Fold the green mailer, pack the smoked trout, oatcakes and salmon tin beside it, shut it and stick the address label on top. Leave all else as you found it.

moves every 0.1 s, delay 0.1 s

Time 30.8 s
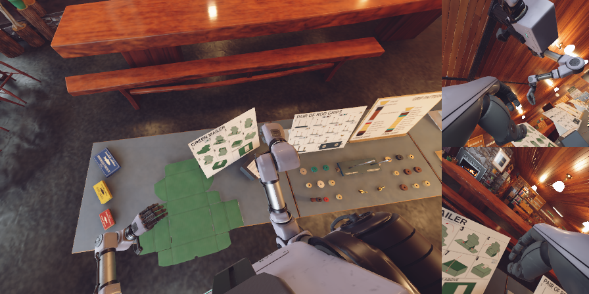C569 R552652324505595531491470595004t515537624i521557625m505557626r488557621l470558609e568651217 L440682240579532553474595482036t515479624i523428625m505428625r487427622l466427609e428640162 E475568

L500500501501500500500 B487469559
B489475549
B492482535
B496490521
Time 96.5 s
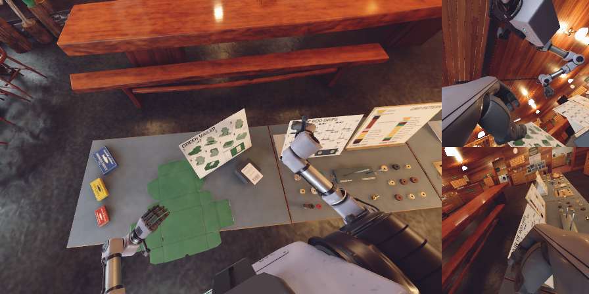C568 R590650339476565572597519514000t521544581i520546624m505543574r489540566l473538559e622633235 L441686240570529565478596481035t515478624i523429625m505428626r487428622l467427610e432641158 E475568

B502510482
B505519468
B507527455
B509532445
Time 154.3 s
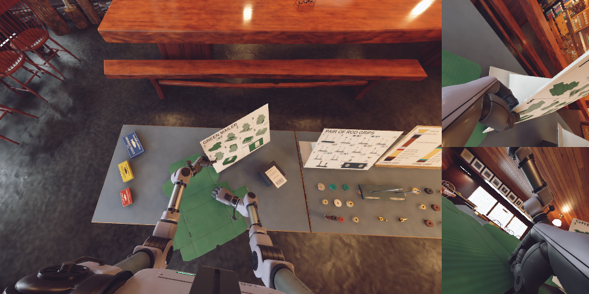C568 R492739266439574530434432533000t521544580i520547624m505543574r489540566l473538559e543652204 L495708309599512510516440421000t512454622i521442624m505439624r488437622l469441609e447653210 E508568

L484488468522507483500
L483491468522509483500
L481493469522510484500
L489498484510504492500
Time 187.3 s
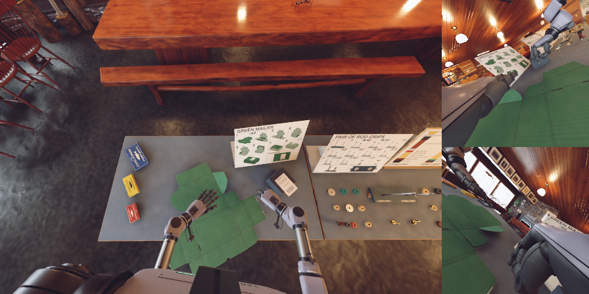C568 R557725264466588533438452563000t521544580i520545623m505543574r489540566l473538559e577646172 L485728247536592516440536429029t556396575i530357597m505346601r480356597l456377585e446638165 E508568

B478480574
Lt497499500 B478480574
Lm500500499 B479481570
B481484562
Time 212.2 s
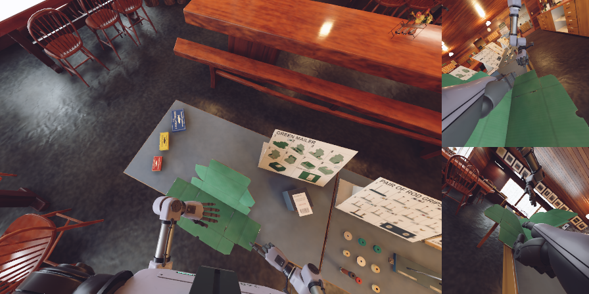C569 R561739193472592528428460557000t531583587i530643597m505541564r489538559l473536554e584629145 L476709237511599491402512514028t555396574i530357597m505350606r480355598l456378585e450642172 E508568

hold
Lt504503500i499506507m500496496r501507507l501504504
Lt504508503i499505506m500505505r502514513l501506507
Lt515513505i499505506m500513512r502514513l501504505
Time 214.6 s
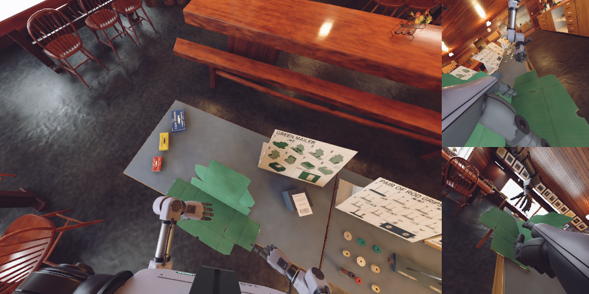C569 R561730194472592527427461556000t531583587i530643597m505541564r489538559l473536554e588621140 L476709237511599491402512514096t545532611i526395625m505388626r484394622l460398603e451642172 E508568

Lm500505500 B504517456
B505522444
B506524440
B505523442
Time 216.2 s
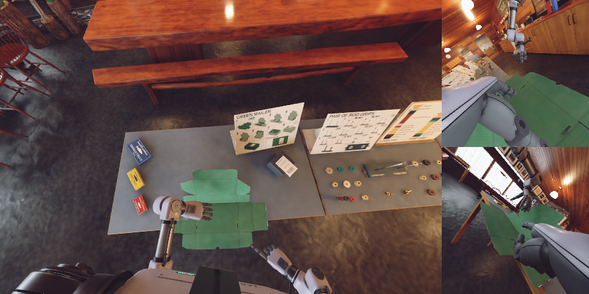C569 R560731194472592527427461556000t531583587i530643597m505541564r489538559l473536554e589621141 L476709238511599491402512514096t544531611i526395625m505394626r484394622l460398603e452642171 E508568

hold
hold
hold
hold
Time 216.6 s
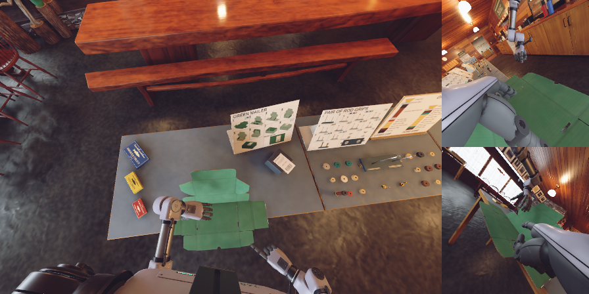C568 R561731194472592528427461556000t531583587i530643597m505541564r489538559l473536554e587621139 L476709238511599491402512514096t544531611i526395625m505394626r484394622l460398603e450642172 E508568

hold
R500502500 L500502500
R500508500e500508500 L500508500e500508500
R500516500e501516499 L500516500e500517500
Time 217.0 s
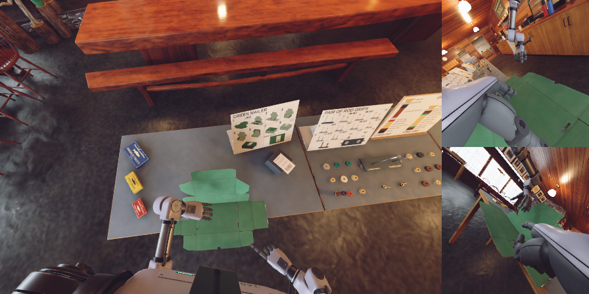C568 R561731194472592527427461556000t531583587i530643597m505541564r489538559l473536554e587621140 L476710238511599491402512514096t544531611i526395625m505394626r484394622l460398603e450642172 E508568

R500522500e500522500 L500522500e500522500
R500526500e498525502 L500526500e499522501
R500524501e498524502 L500524500e499521501
R500522500e499522501 L500521500e500520500
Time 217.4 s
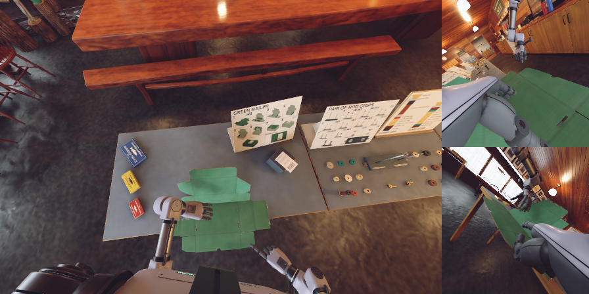C568 R561732194472592528427461556000t531583587i530643597m505541564r489538559l473536554e587621140 L476711238511599491402512513096t544531611i526395625m505394626r484394622l460398603e450641173 E508568

R500519499e500519499 L500519500e500520500
R500514500e503515496 L500514500e501519499
R500506500e503507496 Le501512498
hold
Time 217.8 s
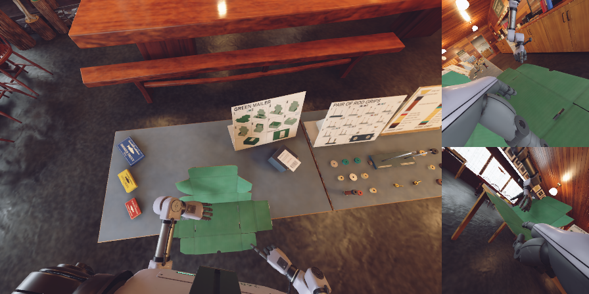C568 R561731194472592527427461556000t531583587i530643597m505541564r489538559l473536554e587621140 L476709238511599491402512514096t544531611i526395625m505394626r484394622l460398603e450641172 E508568

hold
hold
hold
R484512492502500503500 L499516501500500501500
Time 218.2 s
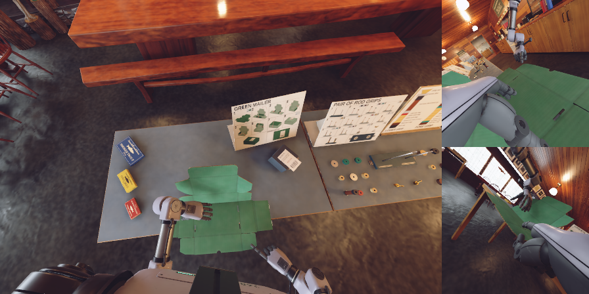C568 R561730194472592528427461556000t531583587i530643597m505541564r489538559l473536554e588621139 L476709238511599491402512514096t544531611i526395625m505394626r484394622l460398603e450642172 E508568

R468524485503499507500 L499529502
R459528483504499508500 L497524501500500501500
R460528483504499508500 L499515500
R466525484503499507500 L501511498
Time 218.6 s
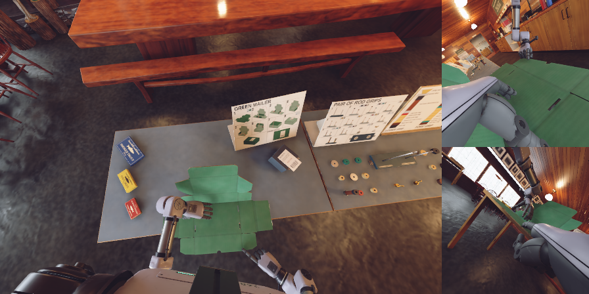C568 R547740188464587532431451554000t531583587i530644596m505541564r489538559l473536554e578630144 L475718238510599491401511513096t544531611i526395625m505394626r484394622l460398603e449644175 E508568

R470521488502499506500i500499501 L500510497
R474514499501499504500i500498502 L500510497m500500499
R479507509500499502500i500499501 L500511497m500501500
R483502515 L501511497t499502499m500503501
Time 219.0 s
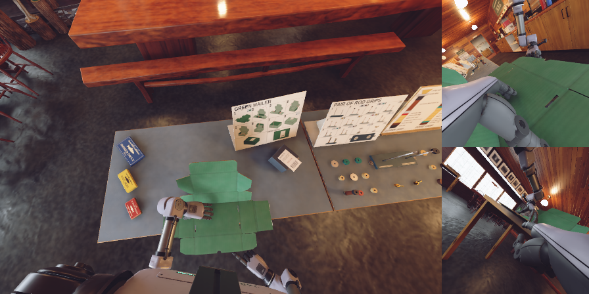C568 R534747185457583535435444551000t531583587i530642598m505541564r489538559l473536554e569641156 L475721238511599492402512513096t545532611i526395625m505392624r484394622l460398603e448644175 E508568

R485498518i500501499 L501510497500500502500m500505504
R491490510500500501500 Lm500507505
R498483501
R502480496 Lm500507505
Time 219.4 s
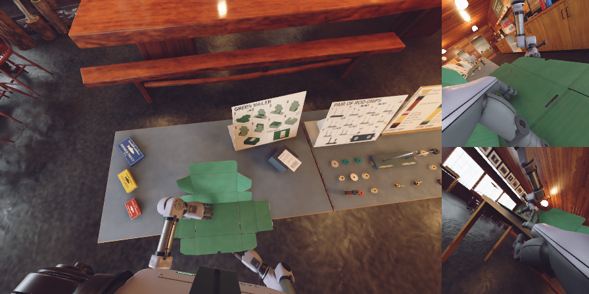C568 R528745191456583535435444551000t531583587i530643597m505541564r489538559l473536554e565640154 L476721238512599492402513514096t545532610i526395625m505392624r484394622l460398603e448644175 E508568

R501479499 Lt498501499m500507505
R501479501i500502498
R501478502500500500500i500504495
R501478504499501499500i501506492 Lt499499502m500500498
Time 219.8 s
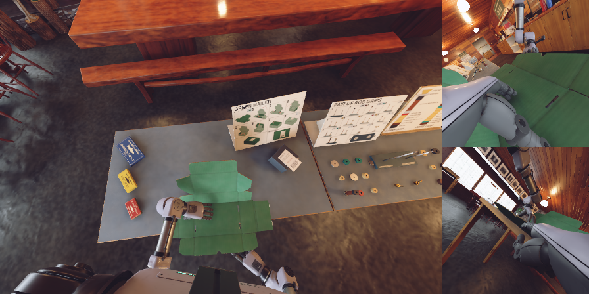C568 R528736191456583534435444551000t531583587i530640601m505541564r489538559l473536554e565633144 L476721238514599492402515513096t545533610i526395625m505394627r484394622l460398603e447644175 E508568

R502479506499502498500i501507491 Lm500498497
R502480508498502497500i501509489 L500511497m500496496
R501480510497502497500i501511486 Lt498498502m500500498
R501481511496502496500i501511486 Lt498498501m500504502
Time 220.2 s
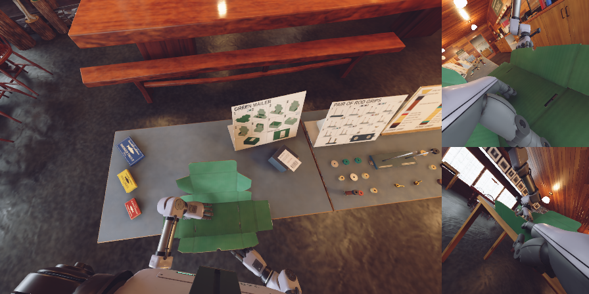C568 R529728194461586532433450555000t531583587i530640600m505541564r489538559l473536554e565626136 L475721238510599492402511514096t546531611i526395625m505390622r484394622l460398603e448644176 E508568

R502482513496501494500i501510486 Lm500507505
R502483515495500493500i501507490
R503485517493500492500i500503496 Lt498500501m500507505
R503488519493499491500i500498503 Lt499498502m500507505
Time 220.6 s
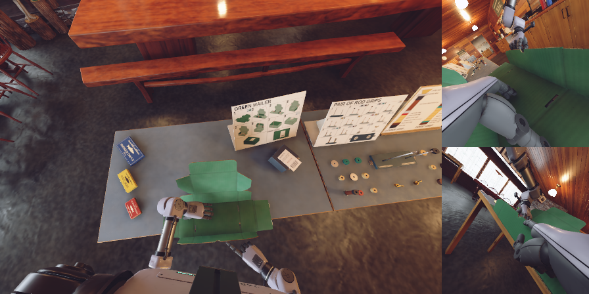C568 R529722198468591526429459557000t531583587i531648590m505541564r489538559l473536554e561620130 L476721238512599492402513513096t545532610i526395625m505392623r484394622l460398603e448644176 E508568

R504490521492498491500i499494509 Lt499497503
R504494521492497492500i499490513 Lt499494504m500507505
R504497522491496491500i498488513 Lt499493505m500508504
R504500522491495491500i499492509 Lm500509504
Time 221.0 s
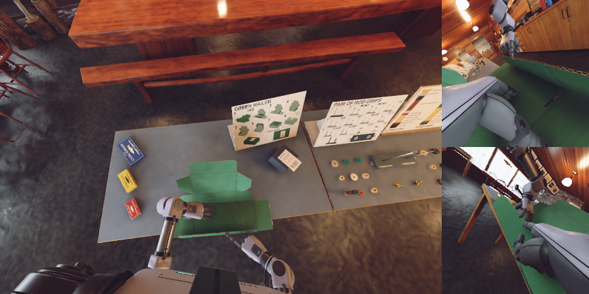C568 R531717208480597514422476557000t531583587i530644597m505541564r489538559l473536554e550621131 L475721238512599492402513513096t545531611i526395625m505392626r484394622l460398603e447644175 E508568

R505503521490494492500i500499501
R505506520490493493500i500501497
R504507519491493495500i501505494
R503505512493496497500i501504493
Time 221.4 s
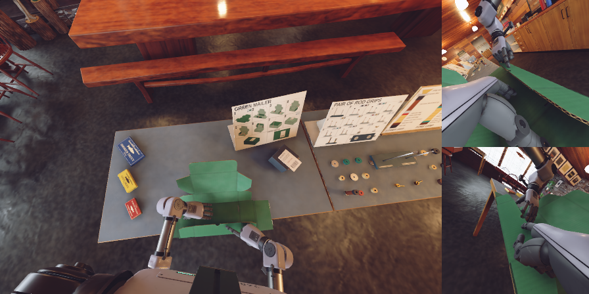C568 R532718216489599499414491551000t531583587i530641599m505541564r489538559l473536554e541629140 L475721238512599492402513514096t546530612i526395625m505391626r484394622l460398603e447644175 E508568

R502503504498500498500i501507491
R500500492503505501500l500501501
R498497480507509504500i500502498
R498497471510510506500i499496506
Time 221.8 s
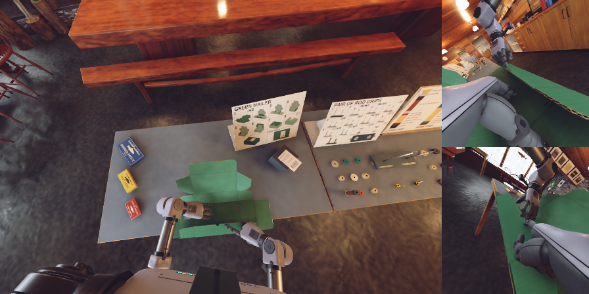C568 R533718216489599500414490550000t531583587i531647591m505541564r489538559l473536554e540630142 L475721238512599492402513513096t547529612i526395625m505391626r484394622l460398603e447644175 E508568

R498501470511510508500
R498506470510508510500i499496507
R498511470510506512500i499495507
R499516473510504512500i499494507
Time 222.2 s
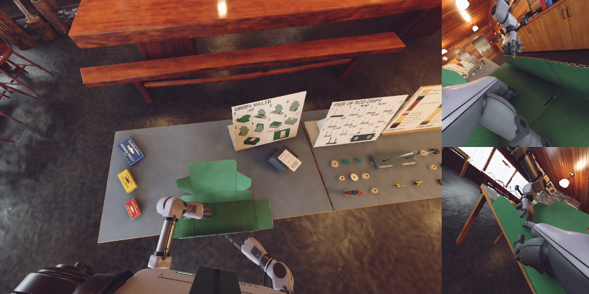C568 R530718204476595519425469559000t531583587i530644597m505541563r489538559l473537555e551620130 L475721238512599492402513513096t547529612i526395625m505391626r484394622l460398603e447644175 E508568

R500518476509503512500
R502512486506501508500i500501499
Ri500504495
hold
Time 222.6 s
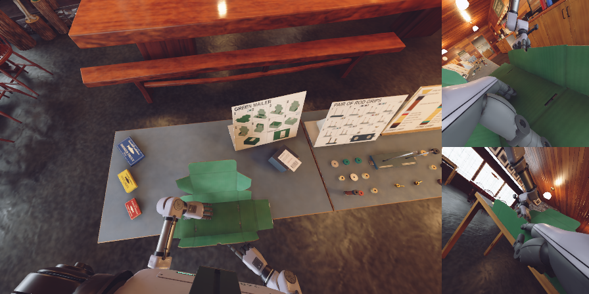C568 R529724196465589530433454558000t531583587i530639602m505541563r489538559l473537555e563622132 L475721238512599492402513513096t547529612i526395625m505391626r484394622l460398603e447644175 E508568

Ri500503496
Ri501505494
hold
R503500498i501504495
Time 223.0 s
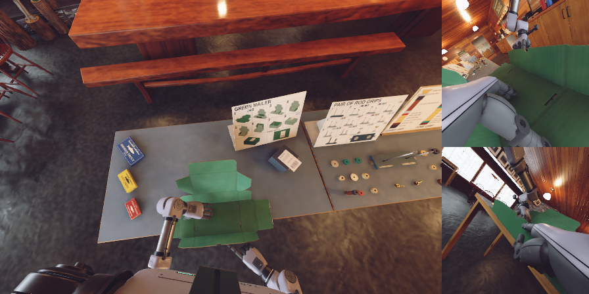C568 R529724196464588530433453557000t531583587i530643598m505541563r489538559l473537555e564622132 L475721238512599492402513513096t547529612i526395625m505391626r484394622l460398603e447644175 E508568

R504500497i501504493
Ri501504493
Ri500503495
Ri500501499
Ri500500499
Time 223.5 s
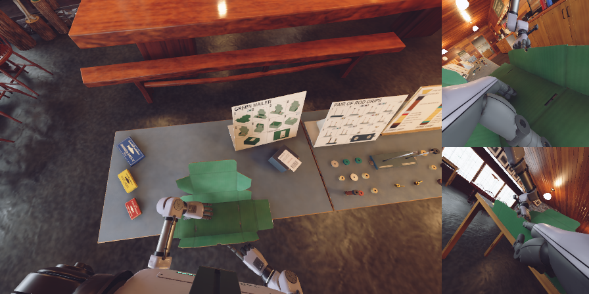C568 R530724196464588530433453557000t531583587i531646593m505541563r489538559l473537555e564622132 L475721238512599492402513513096t547529612i526395625m505391626r484394622l460398603e447644175 E508568

R507497497500501501500i500499501 L502511495
R525490492500502503500 L502509495
R543484489500503505500i499496505 L503508495
R551483494499504506500i500497504 L503508495
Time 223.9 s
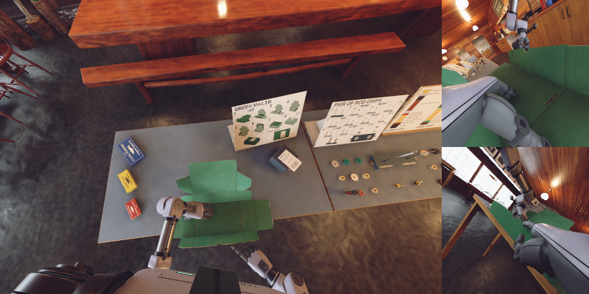C568 R536721194462587531435451558000t531583587i531646594m505541563r489538559l473537555e570620131 L475721238512599492402513513096t547529612i526395625m505391627r484394622l460398603e447644175 E508568

R550485504498505506500i500498502 Lt497505497m500502498
R545488517497505506500 Lt497506496m500498497
R540491529496506505500 Lt497506496m500497496
R530496540495506503500 Lm500500498
